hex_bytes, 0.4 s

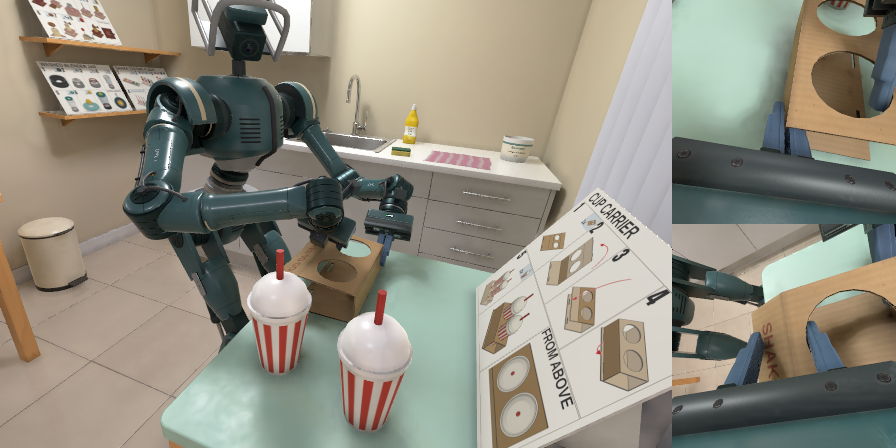R 6 344 703, 6 71 70, 92 24 -32, 48. L 127 378 690, -25 58 -77, -95 2 32, 2. Base. Camera 416, 3 40 92, 100 -7 0

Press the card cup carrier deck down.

7ED8928156CE7F56C9B81800800800800800800FEF800800800
